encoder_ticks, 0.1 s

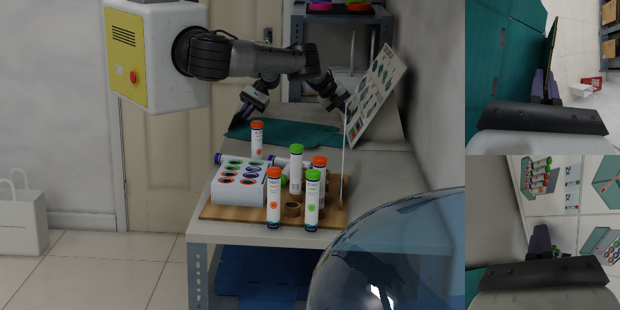R joints 81 -10 -114 39 56 -55 9, 739 41 912, 66 -15 -73, 64 -41 66, 0. L joints 76 40 -103 87 116 -97 -94, 431 228 894, -71 -7 -70, -48 78 41, 4. Torso joints 361. Base. Camera -741 -1607 1528, 49 80 -34, 85 -52 0
2969,1936,748,2490,2686,1422,2147,0,2916,2503,882,3038,3371,949,976,4,361,0,0,2048

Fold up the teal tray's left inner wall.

2964,1939,746,2478,2684,1430,2141,5,2913,2511,874,3059,3373,954,1020,0,360,0,0,2048
